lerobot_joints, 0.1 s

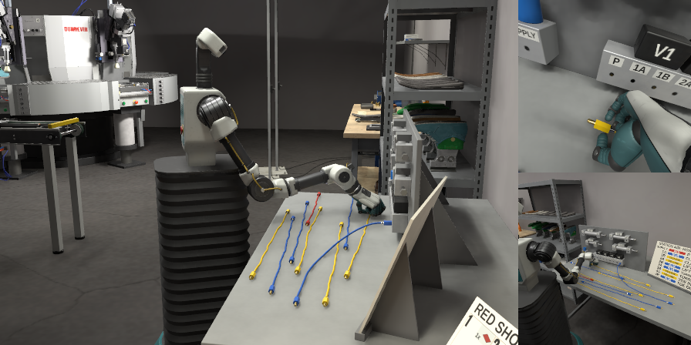R joints 25 7 81 4 -61 37, 609 -276 -4, 20 32 -93, 86 -51 1, 12, tips 17 28 106, 17 67 108, 6 43 74, -10 40 66, -22 39 60. Torso joints 373. Base. Camera -256 -2205 651, 20 95 -22, 98 -21 -1
{"j1.pos": 24.7, "j2.pos": 7.2, "j3.pos": 80.5, "j4.pos": 4.2, "j5.pos": -61.4, "j6.pos": 37.2, "grip.pos": 13, "thumb_x.pos": 17.3, "thumb_y.pos": 27.8, "thumb_z.pos": 105.7, "index_x.pos": 17.3, "index_y.pos": 66.8, "index_z.pos": 107.6, "middle_x.pos": 6.4, "middle_y.pos": 43.1, "middle_z.pos": 74.4, "ring_x.pos": -9.6, "ring_y.pos": 40.3, "ring_z.pos": 65.8, "little_x.pos": -21.7, "little_y.pos": 39.2, "little_z.pos": 59.5, "t1.pos": 372.6, "forward.pos": 0.0, "left.pos": 0.0, "turn_left.pos": 0.0}

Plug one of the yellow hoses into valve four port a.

{"j1.pos": 24.7, "j2.pos": 7.1, "j3.pos": 80.3, "j4.pos": 4.1, "j5.pos": -61.2, "j6.pos": 37.2, "grip.pos": 6, "thumb_x.pos": 17.3, "thumb_y.pos": 31.8, "thumb_z.pos": 106.7, "index_x.pos": 17.3, "index_y.pos": 61.8, "index_z.pos": 107.7, "middle_x.pos": 6.4, "middle_y.pos": 43.1, "middle_z.pos": 74.3, "ring_x.pos": -9.7, "ring_y.pos": 40.3, "ring_z.pos": 66.0, "little_x.pos": -21.3, "little_y.pos": 39.2, "little_z.pos": 58.9, "t1.pos": 372.5, "forward.pos": 0.0, "left.pos": 0.1, "turn_left.pos": 0.0}
